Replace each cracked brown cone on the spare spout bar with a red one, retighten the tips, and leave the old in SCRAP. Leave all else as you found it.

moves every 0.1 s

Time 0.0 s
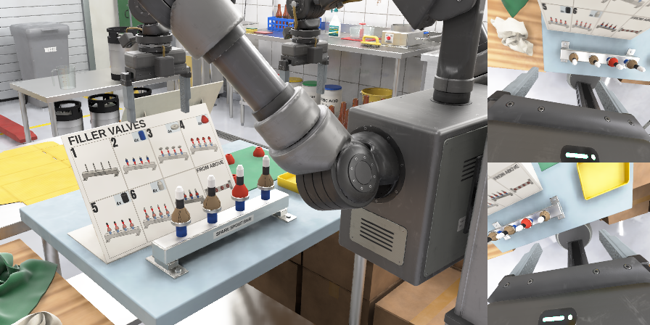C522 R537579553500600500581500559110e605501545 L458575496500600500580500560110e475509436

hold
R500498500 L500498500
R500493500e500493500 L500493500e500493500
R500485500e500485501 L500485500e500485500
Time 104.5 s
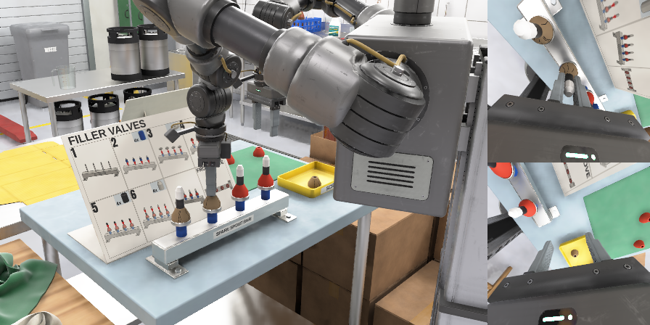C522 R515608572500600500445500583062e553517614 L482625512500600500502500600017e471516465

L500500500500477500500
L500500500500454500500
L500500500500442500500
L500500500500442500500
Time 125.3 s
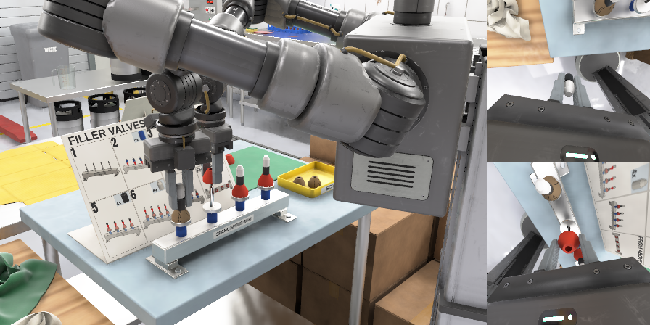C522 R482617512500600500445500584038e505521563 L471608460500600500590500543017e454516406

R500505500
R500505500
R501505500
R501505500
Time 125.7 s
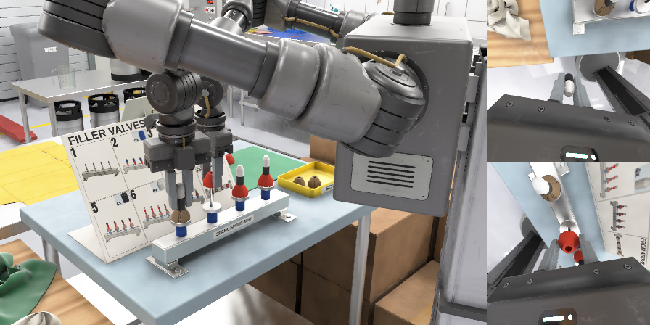C522 R482620512500600500445500584038e504523563 L471608460500600500590500543017e454516406

R500505500
R500505500
R500505500
R500504500
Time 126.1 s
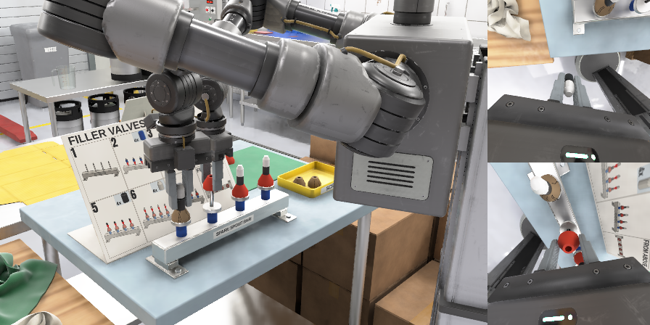C522 R482621512500600500445500584038e504525563 L471608460500600500590500543017e454516406

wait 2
R501500500
hold
R501505500
R500513500
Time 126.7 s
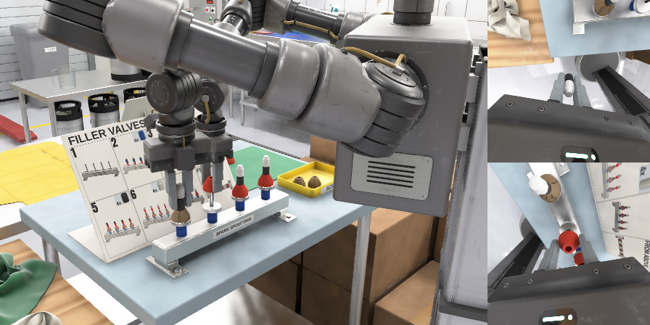C522 R482623512500600500445500584038e503526562 L471608460500600500590500543017e454516406

R500519500
R501521500e496513497
R501518500
R501513500
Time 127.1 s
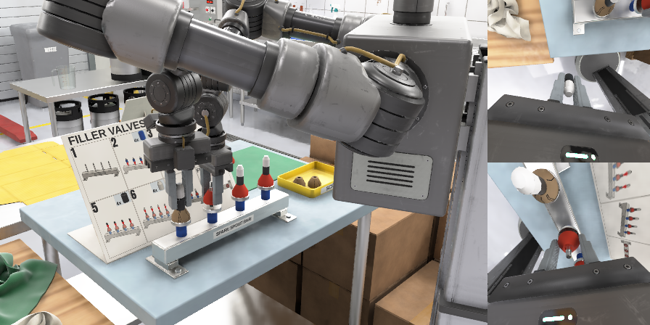C522 R482631512500600500445500584038e502531561 L470608460500600500590500543017e454516406

R501508500
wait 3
R501500500500500500514
R501500500500500500510
hold
hold
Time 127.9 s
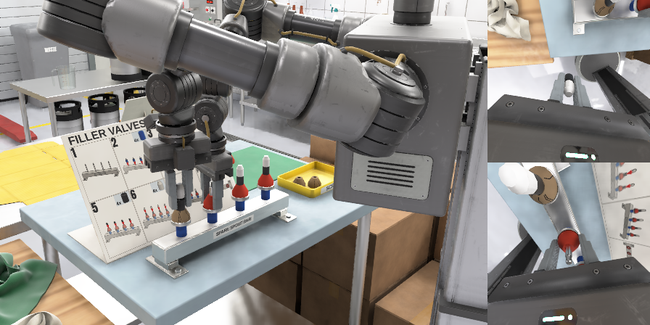C522 R482633512500600500445500584038e502533561 L470608460500600500590500543017e454516406

hold
hold
hold
hold
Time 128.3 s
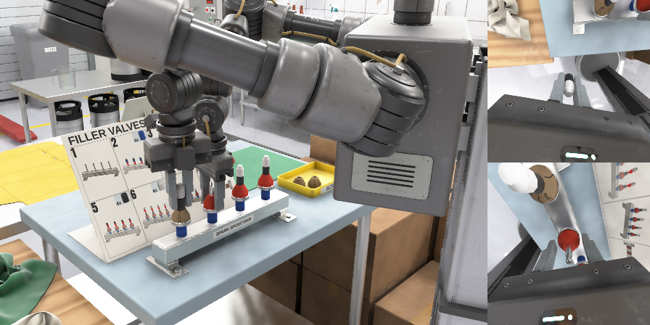C522 R482633512500600500445500584048e502533561 L471608460500600500590500543017e454516406

R500496500
R499490500
R499480500500500500507
R500468500
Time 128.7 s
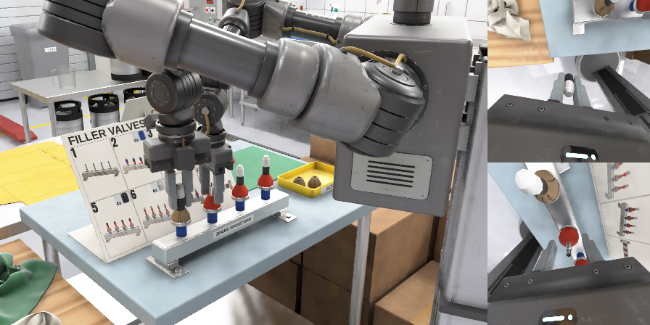C522 R482627512500600500445500584051e502530562 L470608460500600500590500543017e454516406

R502460504500500500512 L501499503
R505457509e514466511 L502499510
R510464518 L505500521500499500500
R516474529 L508500533
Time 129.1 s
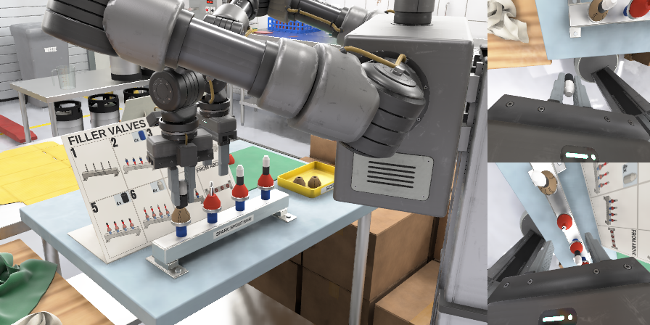C522 R485611517500600500445500584060e508517566 L472608465500600500590500544017e453516410

R521485539 L509500544500498500500e503497545
R524494546 L510499552500498500500
R525499548500500499505 L511499554500498500500
R526500548e531498542 L512500553501498500500
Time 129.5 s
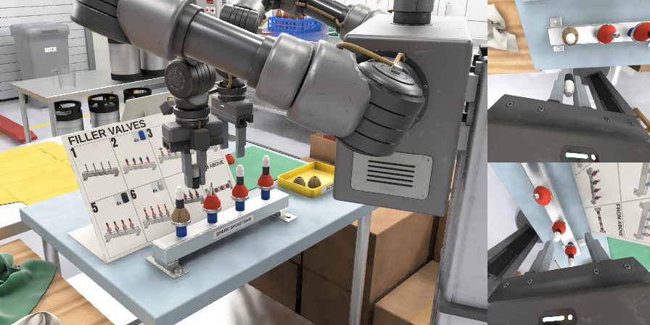C522 R495608536500600500445500584064e518515584 L476608487501600499589500546017e456515431

R526500546e534498541 L511500549501498501500
R526500546500500500497e537500540 L511500545501498501500
R525500546 L509501540500498500500
R525500547 L508505535500497500500
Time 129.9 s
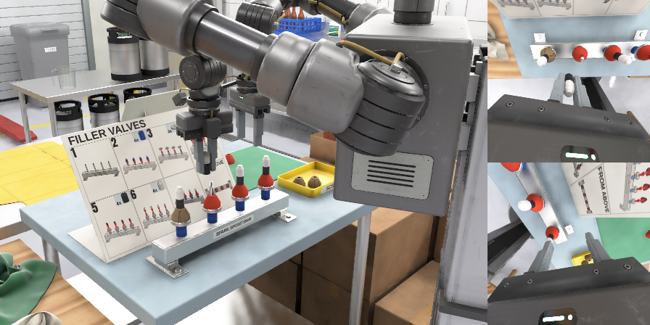C522 R506608555500600500445500584062e534514601 L480608505500600500587500549017e461517449

R524500545 L506509527501494500500
R522499540 L504513519501492500500
R517499530 L502514510501491500500
R511500519 L500514504500491500500
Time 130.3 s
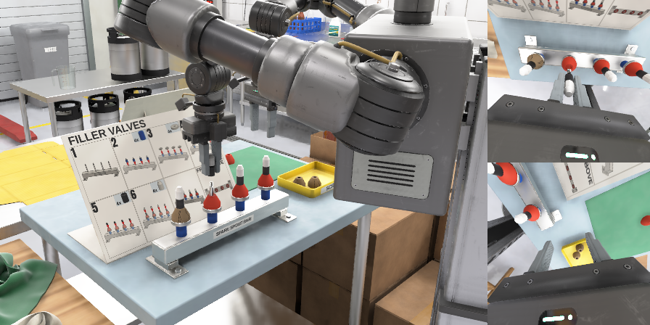C522 R514608570500600499445500584062e550517613 L482613512500600500581500559017e464522457

R505500510 L500511500500493500500
L499507500500495500500
L500504500
hold
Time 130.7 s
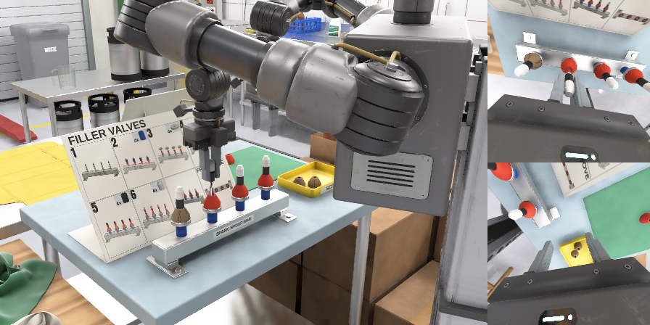C522 R515608572500600500445500584062e553518614 L482616512500600500577500563017e463525458

hold
L500499499
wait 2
L500500500
hold
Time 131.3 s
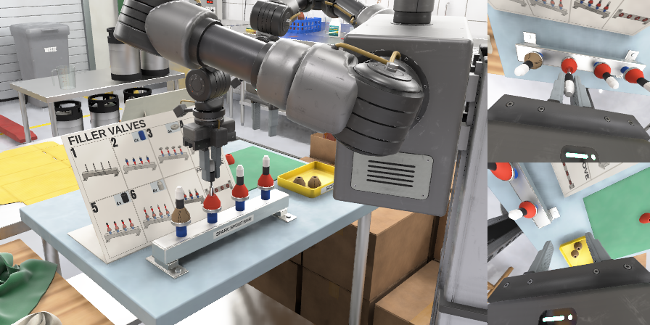C522 R515608572500600500445500584062e553518614 L482616512500600500577500563017e463525458

R501500500 L500502500e501497500
Re500496498 L500504500
L500505500
L501506500
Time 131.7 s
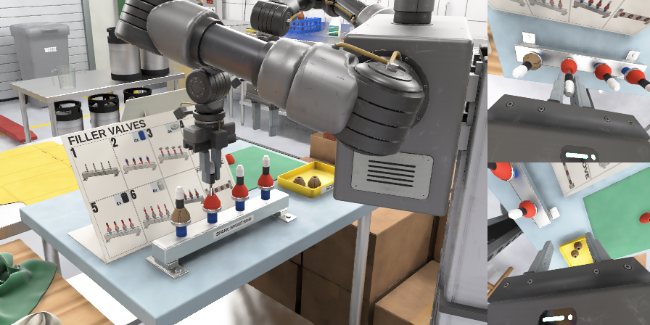C522 R515608572500600500445500584062e553517614 L482618512500600500577500563017e464524459

L500506500
L500505500
L500504500
L500505500
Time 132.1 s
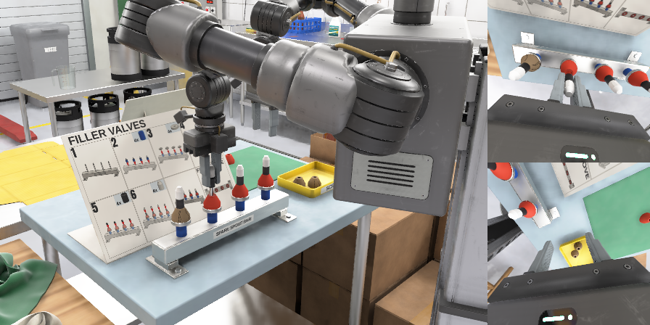C522 R515609572500600500445500584062e553517614 L482620512500600500577500563017e463526459

L500505500
L500505500
L500505500
L500505500
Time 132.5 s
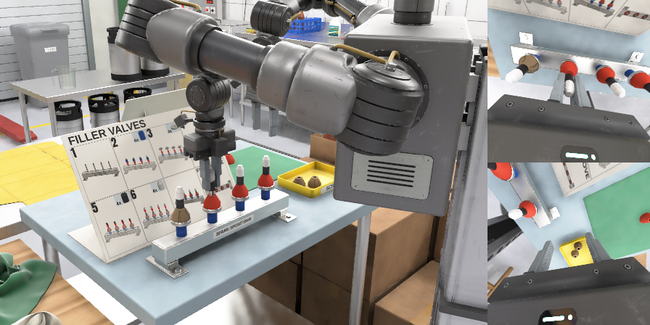C522 R515609572500600500445500584062e553517614 L482622512500600500577500563017e463528460

L500505500
L500505499
L500505499
L500505500
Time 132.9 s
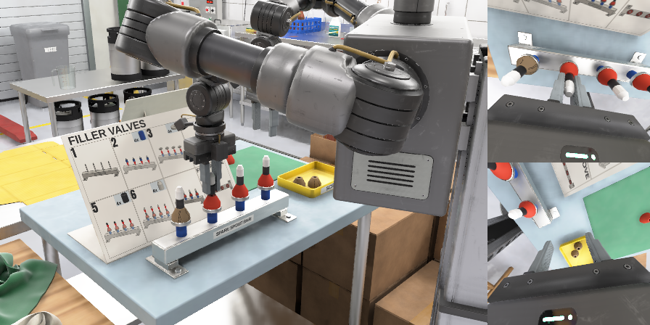C522 R515609572500600500445500584062e553517614 L482624512500600500577500563017e463530460

L500505500
L500505500
L500500500
hold
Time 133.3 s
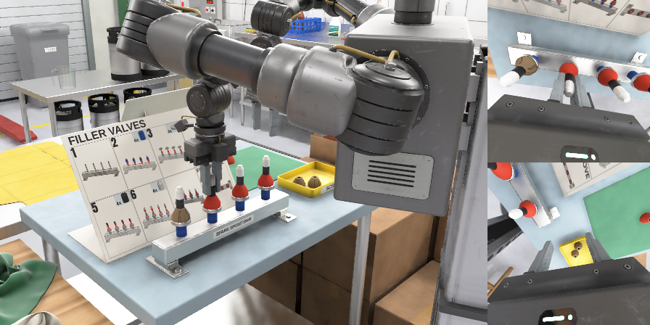C522 R515609572500600500445500584062e553517614 L482625512500600500577500563017e463530460

hold
hold
hold
hold
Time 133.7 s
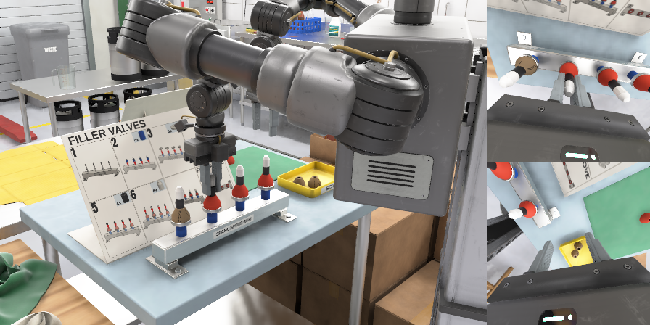C522 R515608572500600500445500584062e553517614 L482625512500600500577500563017e463530460

L500500500500509500506
L500500500500521500500
L500500500500537500500
L500500500500549500500e505488503
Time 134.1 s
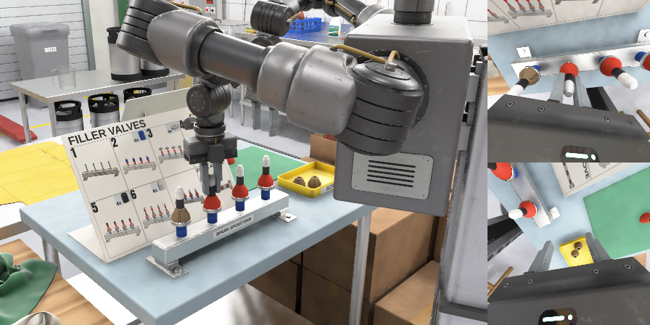C522 R515608572500600500445500584062e553517614 L482625512500600500595500530017e463529460

L500500500500556500500
L500500500500557500500
L500500500501557500500e506487503
L500500500501557500500
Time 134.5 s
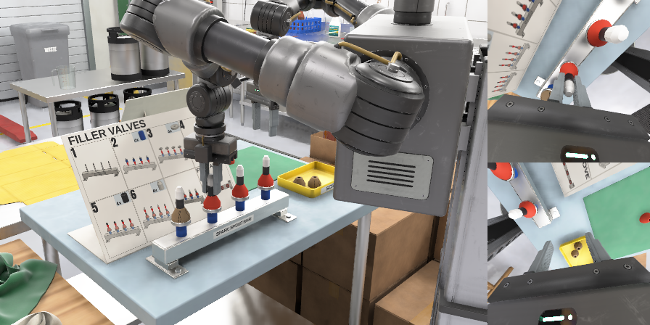C522 R515608572500600500445500584062e553517614 L482625512500600500588500452017e466524462

L500500500500557501500
L499500500500557501500
L499500500500557501500e508488505
L499500500500556500500
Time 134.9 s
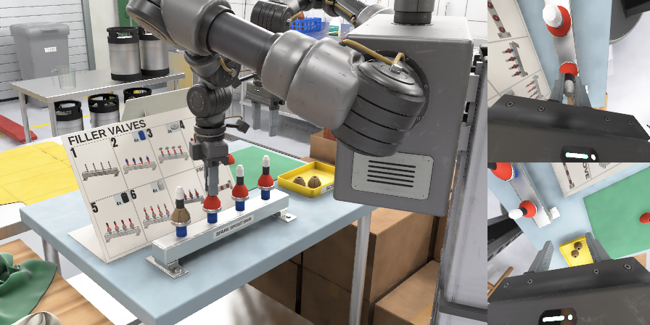C522 R515608572500600500445500584062e553517614 L482625512500600500524500403017e468519463

L500500500500557500500e504494502
L499500500500556501500
L499500500500556500500e500500500
L500500500500557500500
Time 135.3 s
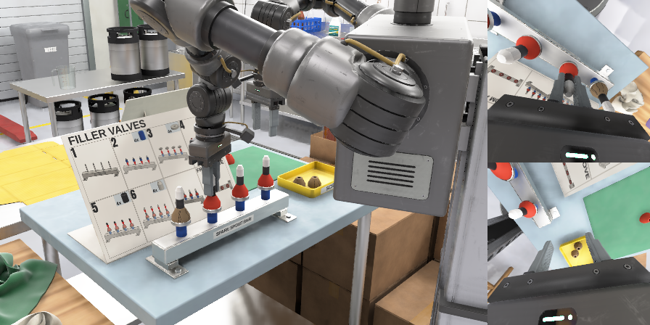C522 R515608572500600500445500584062e553517614 L482625512500600500447500415017e470517464

L500500500500557500500e498503499
L500500500500558500500
L500500500500557500500e499501499
L500500500500557500500
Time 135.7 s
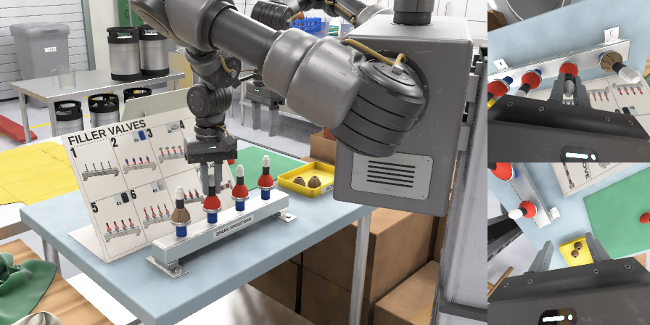C522 R515609572500600500445500584062e553517614 L482625512500600500402500482017e470517464

L500500500500557500500e499501499
L500500500500557500500e499501500
L500500500500556500500e498502499
L500500500500557500500e500500500
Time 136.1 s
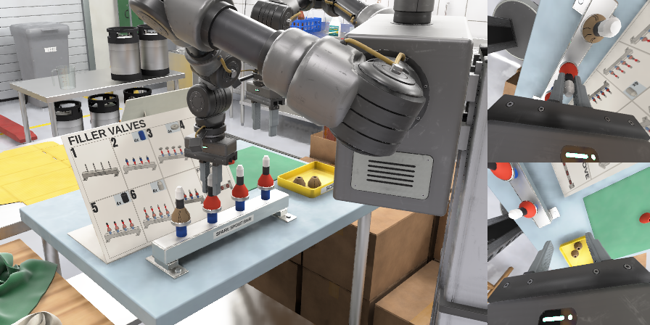C522 R515608572500600500445500584062e553517614 L482625512500600500419500559017e470517464

L500500500500557500500
L500500500500557500500e500500500
L500501500500557500500
L500501500500557500500
